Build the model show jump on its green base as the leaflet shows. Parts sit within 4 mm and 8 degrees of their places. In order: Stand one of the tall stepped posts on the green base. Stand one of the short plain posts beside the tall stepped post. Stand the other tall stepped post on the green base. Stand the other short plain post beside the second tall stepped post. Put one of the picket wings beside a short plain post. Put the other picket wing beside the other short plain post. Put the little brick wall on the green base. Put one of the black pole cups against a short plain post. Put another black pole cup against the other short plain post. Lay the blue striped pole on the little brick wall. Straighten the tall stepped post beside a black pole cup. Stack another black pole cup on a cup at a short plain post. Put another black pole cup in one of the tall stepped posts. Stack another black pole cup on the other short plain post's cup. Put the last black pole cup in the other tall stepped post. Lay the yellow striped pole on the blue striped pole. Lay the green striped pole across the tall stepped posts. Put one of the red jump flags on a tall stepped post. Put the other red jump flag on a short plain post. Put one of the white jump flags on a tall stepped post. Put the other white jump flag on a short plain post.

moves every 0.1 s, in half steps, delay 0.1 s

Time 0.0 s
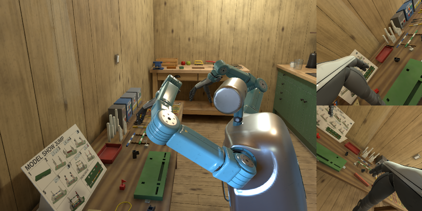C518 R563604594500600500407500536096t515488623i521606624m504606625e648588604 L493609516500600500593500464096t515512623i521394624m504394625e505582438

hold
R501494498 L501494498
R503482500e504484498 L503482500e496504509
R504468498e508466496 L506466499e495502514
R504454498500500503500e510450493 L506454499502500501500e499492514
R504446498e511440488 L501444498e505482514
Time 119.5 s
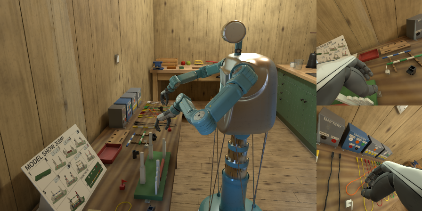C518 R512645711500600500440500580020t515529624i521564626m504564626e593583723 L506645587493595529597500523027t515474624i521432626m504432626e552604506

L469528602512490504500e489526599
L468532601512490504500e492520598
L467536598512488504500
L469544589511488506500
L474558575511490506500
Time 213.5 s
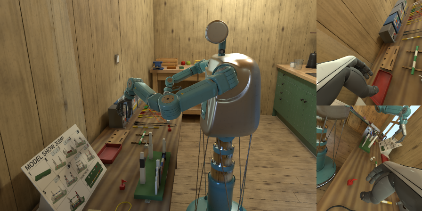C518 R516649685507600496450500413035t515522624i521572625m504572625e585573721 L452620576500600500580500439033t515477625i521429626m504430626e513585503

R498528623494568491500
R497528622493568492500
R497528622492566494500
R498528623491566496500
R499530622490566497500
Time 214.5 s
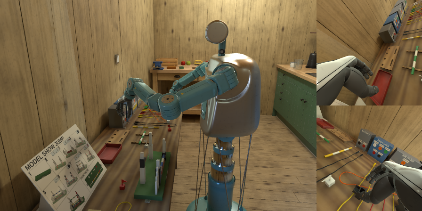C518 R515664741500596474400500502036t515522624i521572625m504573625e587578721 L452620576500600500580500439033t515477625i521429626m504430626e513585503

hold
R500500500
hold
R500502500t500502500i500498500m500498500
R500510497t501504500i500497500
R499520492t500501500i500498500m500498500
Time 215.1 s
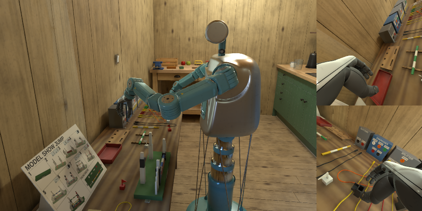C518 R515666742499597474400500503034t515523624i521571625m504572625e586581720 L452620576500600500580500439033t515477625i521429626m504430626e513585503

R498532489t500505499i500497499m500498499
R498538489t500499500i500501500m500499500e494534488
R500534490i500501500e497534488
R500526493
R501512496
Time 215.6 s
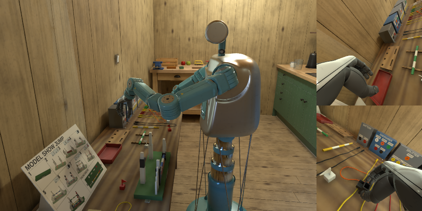C518 R515674739499597474400500503031t515524624i521570625m504570625e585588717 L452620576500600500580500439033t515477625i521429626m504430626e513585503

hold
R500500500
hold
Rt500502500i500498500m500497500
Rt500504500i500496500m500495500
Rt500504500i500496500m500495500
Rt500504500i500495500m500495500
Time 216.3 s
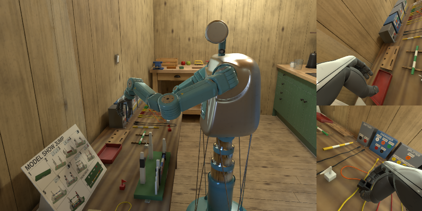C518 R515675739499597474400500503028t515525624i521569625m504567625e584589717 L452620576500600500580500439033t515477625i521429626m504430626e513585503

Rt500503500i500495500m500495500
Rt500503500i500495500m500495500
Rt500499500i500495500m500499500
Rt500503499i500498499m500499499
Rt501511497i500495498m500497498
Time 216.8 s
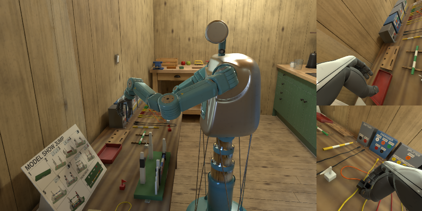C518 R515675739499597474400500503020t515528625i521563626m504562626e584589717 L452620576500600500580500439033t515477625i521429626m504430626e513585503

Rt502518495i500493497m500495498
Ri499491497
R500490500t501516495i499490497m500494498
R500478500
R500466500
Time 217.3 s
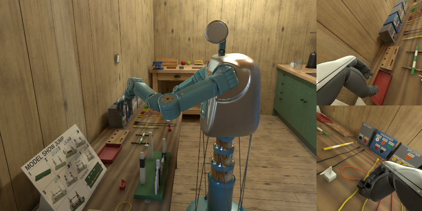C518 R515674739499597474400500503017t516530624i521562625m504562625e585588717 L452620576500600500580500439033t515477625i521429626m504430626e513585503

R500460500
R499462502
R500472500
hold
R500496500
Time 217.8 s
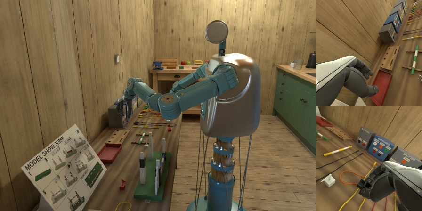C518 R515666739499597475400500503017t516530624i521562625m504562625e589581720 L452620576500600500580500439033t515477625i521429626m504430626e513585503

hold
hold
R497484490
R497470478
R494464458
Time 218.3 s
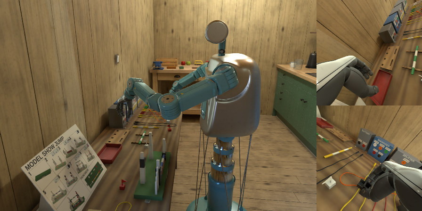C518 R514663738499597474400500503017t516530624i521562625m504562625e589580720 L452620576500600500580500439033t515477625i521429626m504430626e513585503

R488468439
R486474428499500502500
R488480426
R486484425
R486488422
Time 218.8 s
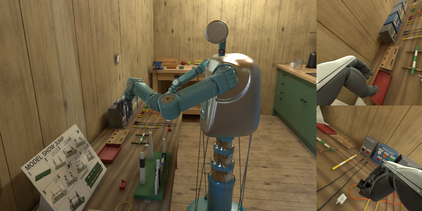C518 R512656721499597474400499503017t516530624i521562625m504562625e595571722 L452620576500600500580500439033t515477625i521429626m504430626e513585503

R486488422
R486488425
R486488425498502499500
R486488422
R486490422t500515496
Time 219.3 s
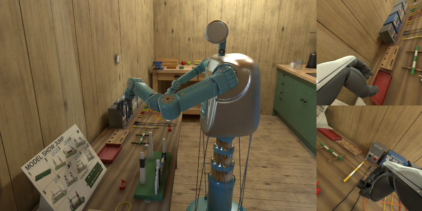C518 R508653701499597474400500503017t516530624i521562625m504562625e594570723 L452620576500600500580500439033t515477625i521429626m504430626e513585503

R486490422
R487488423499502502500
R488486426
R489488424
R490488423
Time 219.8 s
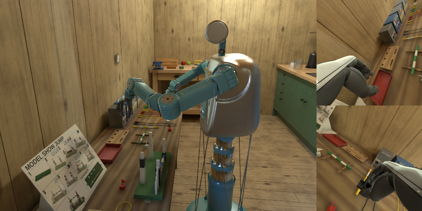C518 R505650680498596474400499504017t515530624i521562625m504562625e590574722 L452620576500600500580500439033t515477625i521429626m504430626e513585503

R490490423
R490488423
R492488424502500501500
R494488424
R496488422
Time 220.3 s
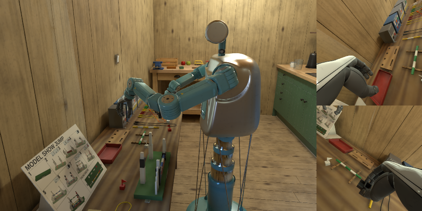C518 R502647660498597474400499504017t515530624i521562625m504562625e583583718 L452620576500600500580500439033t515477625i521429626m504430626e513585503

R496488422
R494488424
R496488422499502502500e453536465
R498488422
R500488423
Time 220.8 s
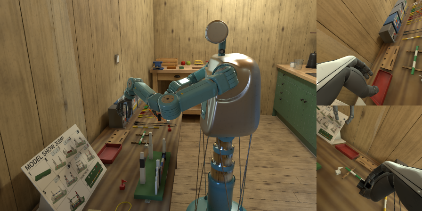C518 R501644639497596474400498505017t515530624i521562625m504562625e572594711 L452620576500600500580500439033t515477625i521429626m504430626e513585503

R500490423
R501490421
R501488421
R503488422
R504488424e454524438
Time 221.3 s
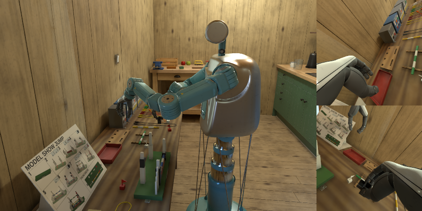C518 R501641618497596474400498505017t515530624i521562625m504562625e560604698 L452620576500600500580500439033t515477625i521429626m504430626e513585503

R504488424e455520437
R506488422e458518432
R506488422e464516428
R506488422e466514428
R507490423e469512425
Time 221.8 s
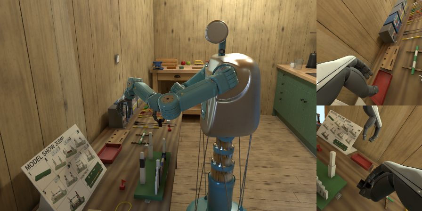C518 R503637598497596474400498505017t515530624i521562625m504562625e549609680 L452620576500600500580500439033t515477625i521429626m504430626e513585503

R507490423499502502500e472508424
R507488423
R507488423
R507488423
R507488423
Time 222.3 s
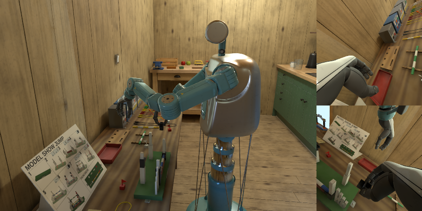C518 R505635577496596474400498506017t515530624i521562625m504562625e542611660 L452620576500600500580500439033t515477625i521429626m504430626e513585503

R508490422e484488424
R507494423e477472431
R506498425e471460439
R504506441e475462454
R504512461e483472470
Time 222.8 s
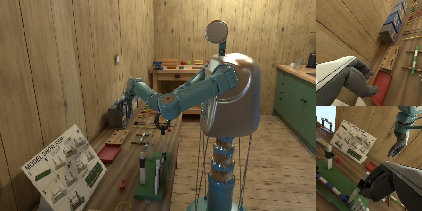C518 R506633557496596474400497506017t515530624i521562625m504562625e537606641 L452620576500600500580500439033t515477625i521429626m504430626e513585503

R502510481e491486486
hold
R500500500
hold
hold
R502504501501502498500
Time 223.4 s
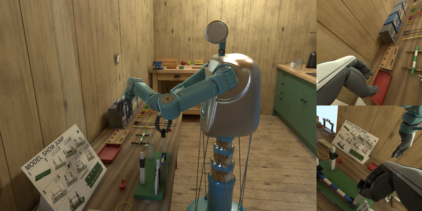C518 R507635554496596473400497506017t515530624i521562625m504562625e534603637 L452620576500600500580500439033t515477625i521429626m504430626e513585503

R503508500
R504510498501502498500
R503510500
R500508500
R500508500
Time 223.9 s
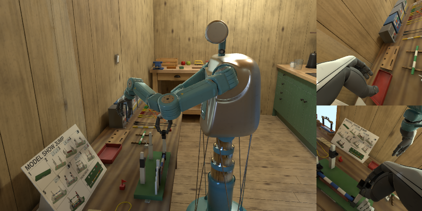C518 R507637553496597474400498508017t515530624i521562625m504562625e535604636 L452620576500600500580500439033t515477625i521429626m504430626e513585503

R500510500
R500510500
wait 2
R500500500
hold
R500508500
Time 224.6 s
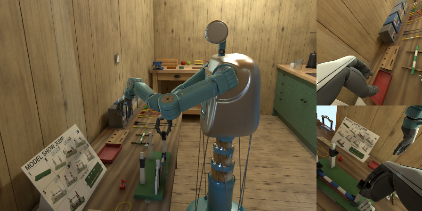C518 R507639553496597474400498508017t515530624i521562625m504562625e536604637 L452620576500600500580500439033t515477625i521429626m504430626e513585503

R500526500
R500548500
R500564500
R499566502e515516504
R500556500e510512503
